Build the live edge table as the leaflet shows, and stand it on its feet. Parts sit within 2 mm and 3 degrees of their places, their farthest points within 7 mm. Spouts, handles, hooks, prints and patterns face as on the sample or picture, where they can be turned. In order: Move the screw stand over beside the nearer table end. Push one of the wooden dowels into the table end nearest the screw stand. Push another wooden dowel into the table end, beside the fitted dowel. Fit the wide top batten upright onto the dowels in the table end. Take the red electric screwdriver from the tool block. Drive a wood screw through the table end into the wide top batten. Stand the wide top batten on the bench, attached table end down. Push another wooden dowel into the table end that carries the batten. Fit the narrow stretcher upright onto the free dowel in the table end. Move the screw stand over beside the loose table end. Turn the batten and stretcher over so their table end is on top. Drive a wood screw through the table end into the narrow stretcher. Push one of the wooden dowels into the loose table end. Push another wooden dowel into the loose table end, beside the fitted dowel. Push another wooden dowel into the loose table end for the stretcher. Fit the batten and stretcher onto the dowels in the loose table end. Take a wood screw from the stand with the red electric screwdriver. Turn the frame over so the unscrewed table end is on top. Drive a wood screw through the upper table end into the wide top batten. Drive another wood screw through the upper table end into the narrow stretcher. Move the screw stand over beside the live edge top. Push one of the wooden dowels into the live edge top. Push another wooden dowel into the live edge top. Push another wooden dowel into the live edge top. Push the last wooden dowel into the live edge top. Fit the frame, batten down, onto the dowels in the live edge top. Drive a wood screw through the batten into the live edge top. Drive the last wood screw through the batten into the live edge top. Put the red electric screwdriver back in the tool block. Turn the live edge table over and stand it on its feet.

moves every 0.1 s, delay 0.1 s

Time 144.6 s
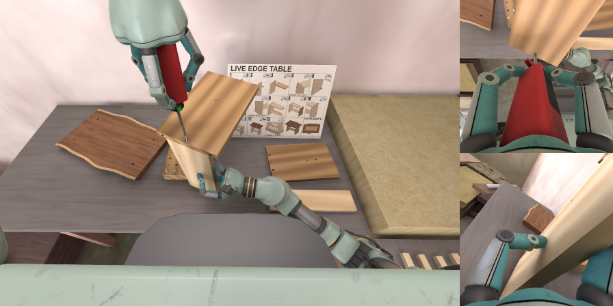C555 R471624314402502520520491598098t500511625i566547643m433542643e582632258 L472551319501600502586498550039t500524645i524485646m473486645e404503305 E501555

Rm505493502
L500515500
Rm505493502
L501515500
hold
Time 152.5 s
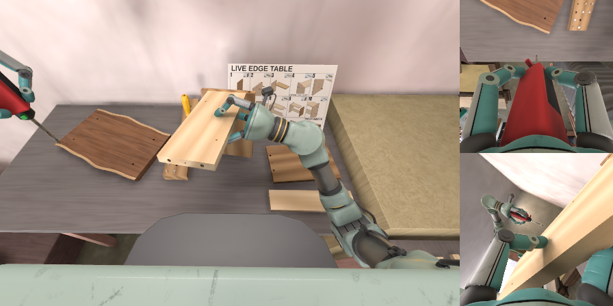C555 R488576337405485529479596482098t500511625i566549643m437543643e578626275 L391560322500600500587500549039t500524645i522485646m472488646e361522262 E501555

R509487510475499507500i501486503m503492502
R509491510475499507500i500487503
R509497509474498506500i499488503m502490502
R509503509474498506500
R509508509473499506500i498490503e493503499
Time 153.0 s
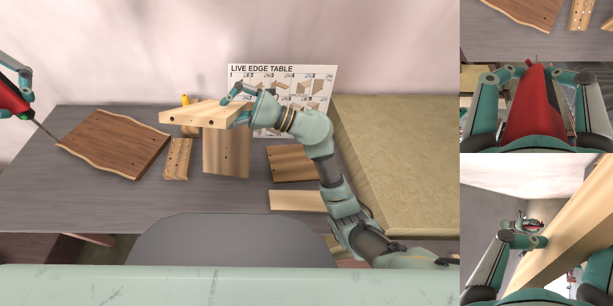C555 R492574343406488532470577444098t500511625i567547643m437545643e577625277 L391560322500600500587500549039t500524645i522485646m472488646e361522262 E501555

R509513509473499506500
R509519510473499506500
R509524510473499506500
R509529510472499506500
R509533509472499506500
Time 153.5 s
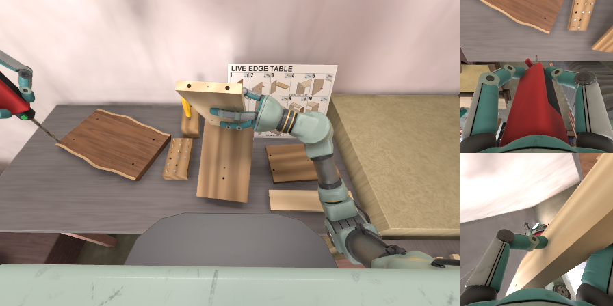C555 R496586349407494535465539415097t500511625i568544644m438546643e574628274 L391560322500600500587500549039t500524645i522485646m472488646e361522262 E501555

R509538509472498506500
R508541508473498506500
R508544508474499505500i497494502
R507545508476499504500
R507542507478499504500i496495502m500487502
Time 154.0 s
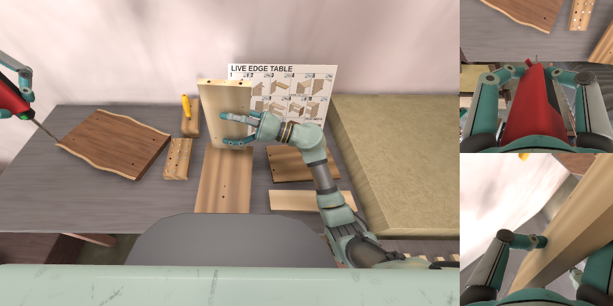C555 R499605353406499535465505406096t500511625i568543644m439547643e574630269 L391560322500600500587500549039t500524645i522485646m472488646e361522262 E501555

R506536505481499504500i495495502
R505526503484500503500e494502499
R503517501488500502500
R502507500492500501500
hold
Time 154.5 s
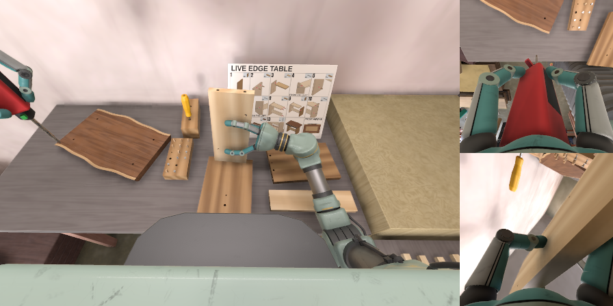C555 R500618355406502534466486407094t500510626i567541645m440548643e572631268 L391560322500600500587500549039t500524645i522485646m472488646e361522262 E501555

hold
R501497499496500501500
hold
hold
Ri496496502
Ri496495502
